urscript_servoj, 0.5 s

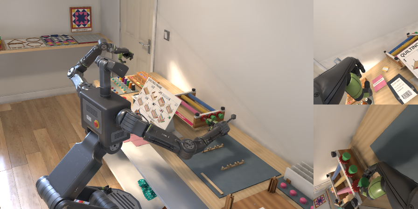R joints 56 54 -44 66 116 -64 80, 611 -295 890, 20 98 0, 52 -11 -85, 25, tips 15 27 124, 24 67 125, 6 68 125, -10 43 56, -22 42 51. L joints 88 79 -37 109 90 -79 16, 441 358 1136, 40 -12 -91, -88 24 -42, 16, tips 17 -26 107, 17 -69 108, 6 -44 74, -10 -40 66, -22 -39 60. Torso joints 279. Base. Camera -837 -1359 1857, 61 66 -44, 75 -66 6
servoj([0.9855, 0.9434, -0.7649, 1.1591, 2.0186, -1.1220, 1.3885]) # right
rq_move(188) # right
set_thumb([0.015, 0.027, 0.124]) # right
set_index([0.024, 0.067, 0.125]) # right
set_middle([0.006, 0.068, 0.125]) # right
set_ring([-0.010, 0.043, 0.056]) # right
set_little([-0.022, 0.042, 0.051]) # right
servoj([1.5314, 1.3796, -0.6464, 1.9034, 1.5752, -1.3707, 0.2850]) # left
rq_move(214) # left
set_thumb([0.017, -0.026, 0.107]) # left
set_index([0.017, -0.069, 0.108]) # left
set_middle([0.006, -0.044, 0.074]) # left
set_ring([-0.010, -0.040, 0.066]) # left
set_little([-0.022, -0.039, 0.060]) # left
set_torso([0.279])
set_base([0.000, 0.000, 0.0000])

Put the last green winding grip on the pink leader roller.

servoj([0.9859, 0.9314, -0.7718, 1.1806, 2.0023, -1.1017, 1.4141]) # right
rq_move(227) # right
set_thumb([0.017, 0.049, 0.117]) # right
set_index([0.022, 0.054, 0.122]) # right
set_middle([0.006, 0.058, 0.121]) # right
set_ring([-0.010, 0.042, 0.056]) # right
set_little([-0.021, 0.041, 0.051]) # right
rq_move(213) # left
set_little([-0.021, -0.039, 0.059]) # left
